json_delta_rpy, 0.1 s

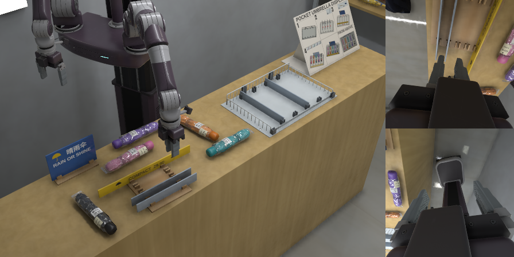R 348 -39 1209, 0 0 -100, 0 -100 0, 94. L 417 554 1123, -1 1 -100, -42 -91 0, 24. Base. Camera 1510 1236 2277, -68 -37 -63, -48 88 -1

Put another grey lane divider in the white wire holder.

{"left": {"position": {"x": 12.9, "y": -4.0, "z": -15.5}}}
